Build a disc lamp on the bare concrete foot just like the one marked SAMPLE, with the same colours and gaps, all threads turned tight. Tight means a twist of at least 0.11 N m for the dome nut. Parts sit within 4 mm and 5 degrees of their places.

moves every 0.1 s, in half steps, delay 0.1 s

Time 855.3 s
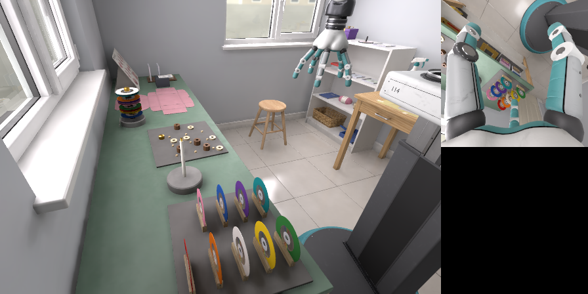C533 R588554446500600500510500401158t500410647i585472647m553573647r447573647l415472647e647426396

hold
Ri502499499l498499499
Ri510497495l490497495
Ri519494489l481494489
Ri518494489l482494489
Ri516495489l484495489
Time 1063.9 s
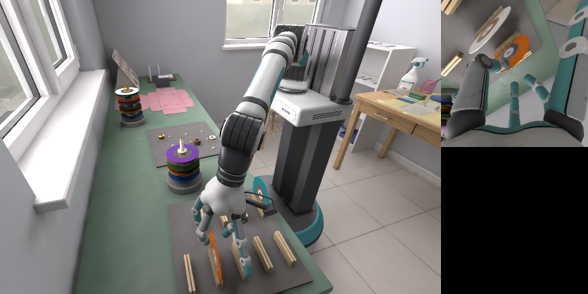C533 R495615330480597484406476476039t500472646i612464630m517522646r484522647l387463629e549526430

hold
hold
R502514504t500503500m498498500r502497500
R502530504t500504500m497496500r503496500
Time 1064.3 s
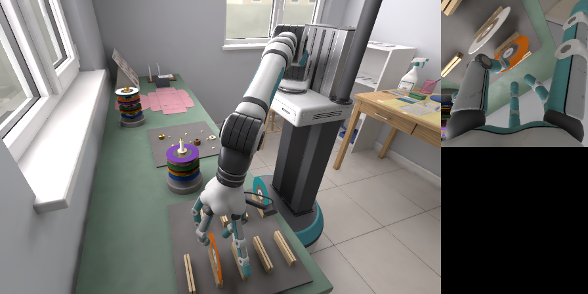C533 R495615330480597484406476476039t500472646i609465633m516522646r484522647l387463629e548526430

R502536504500498502500t500504500r503496500
R502526502t500504500m497496500r503496500
R502514504t500504500m497496500r503496500
Rt500504500m497496500r503496500
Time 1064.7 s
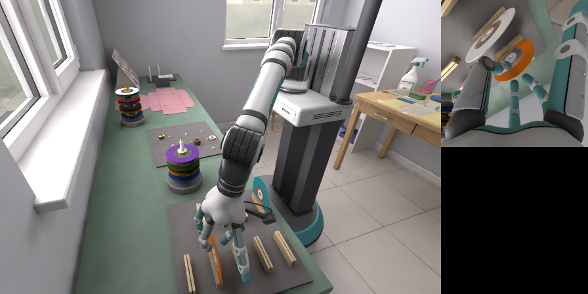C533 R496622330479597484406476475028t500478646i609465633m513518647r487517647l387463629e548529429

Rt500504500m497496500r503495500
Rt500504500m497496500r503495500
Rt500504500m497496500r504495500
Rt500505500m497496500r504495499
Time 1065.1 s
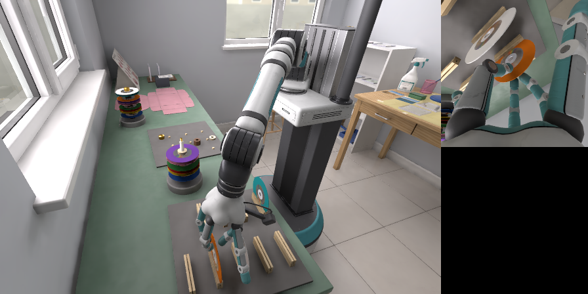C533 R496623330479596484406476475017t500483646i609465633m510514647r491512647l387463629e548529429

Rt500505500m497495500r504495499
Rt500505500m497495499r504495499
Rt500505500m496495499r504495501
Rt500505500m495495500r504495502
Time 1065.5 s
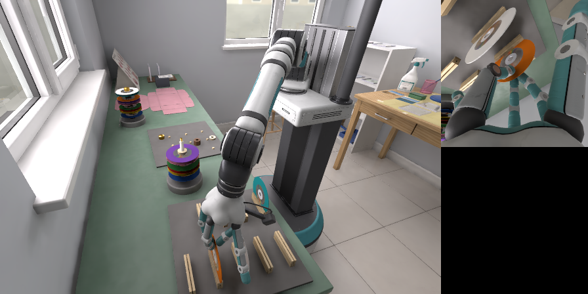C533 R496623330479596484406476475005t500489647i609465633m508509647r494507647l387463629e548529429

Rt500505500m495495502
Rt500502499m495495500r504496497
Rt500506495i502499498m494494493r507492493l502501502
R502494502t500511492i499500501m492491489r510489490l506502505
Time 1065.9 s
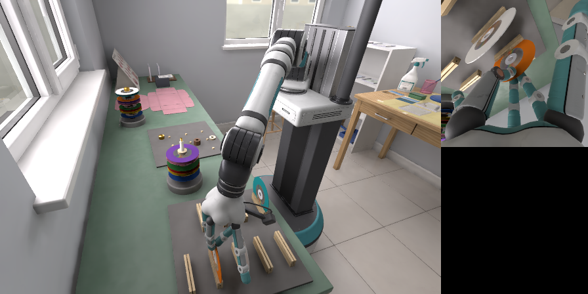C533 R496623330479596484406476475001t500492647i609465633m507506650r494505650l387463629e548529429

R502472502t500512492i496501503m491491489r511489490l507502506
R500444502i495502504m491491491r511488492l506502505
R500422504i495502504r511487493l506502505
R501410508500502498500i494502504r511487492l506502505
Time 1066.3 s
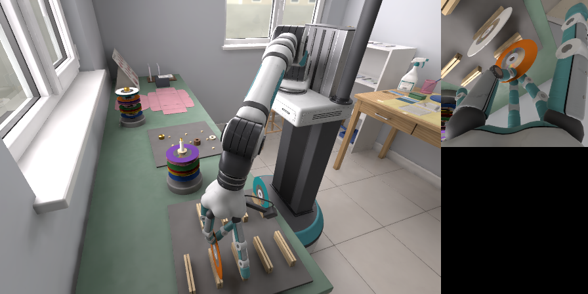C533 R496615330479596484406476475000t500493645i604466637m506506647r495505649l394465635e549526430

R499398516496506498500l506502504
R498396526490512497500t500510494i496501503r511487490l505502504
R496414545484520495500i495501503
R495440559479526494500i496501502l503501502
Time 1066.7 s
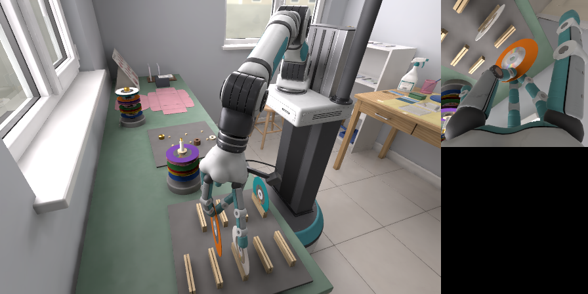C533 R495595334480596480404476483000t500493645i599468641m506505647r495504650l400468640e550514436

R494468565477528492500i499500500l500500499
R494486565477528490500i499501501l499500499
R492496565477530488500i497501502r511486490l501500501
R494498563477528488500i497501502l505502503
